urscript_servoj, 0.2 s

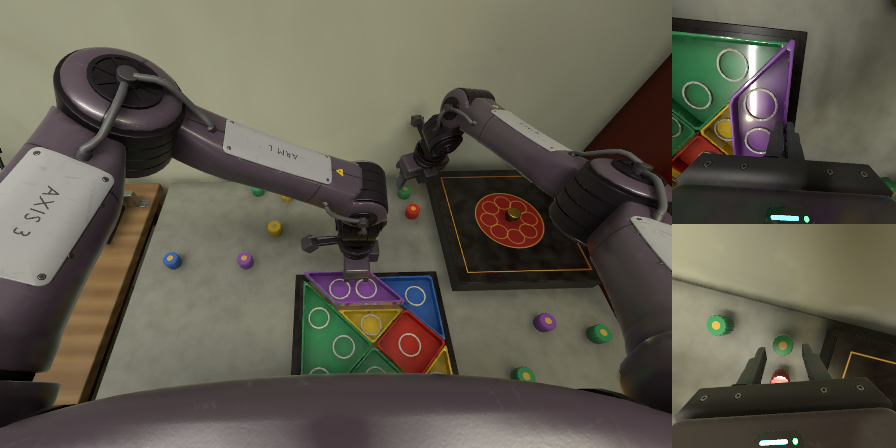R joints 69 25 -78 45 -63 -14 84, 669 -216 868, 24 9 -97, 33 -95 -1, 50. L joints 94 -3 -124 88 -56 5 -88, 409 -48 871, 1 0 -100, 100 0 1, 4. Torso joints 801. Base. Camera 128 -3 1499, 54 -1 -84, -3 -100 0
servoj([1.2002, 0.4352, -1.3566, 0.7896, -1.0995, -0.2484, 1.4599]) # right
rq_move(138) # right
servoj([1.6486, -0.0587, -2.1629, 1.5421, -0.9756, 0.0814, -1.5360]) # left
rq_move(247) # left
set_torso([0.801])
set_base([0.000, 0.000, 0.0000])

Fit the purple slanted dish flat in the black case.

servoj([1.1968, 0.4227, -1.3448, 0.7824, -1.0931, -0.2772, 1.5146]) # right
servoj([1.6496, -0.0586, -2.1614, 1.5424, -0.9773, 0.0839, -1.5351]) # left
rq_move(255) # left
set_base([0.000, 0.000, -0.0003])
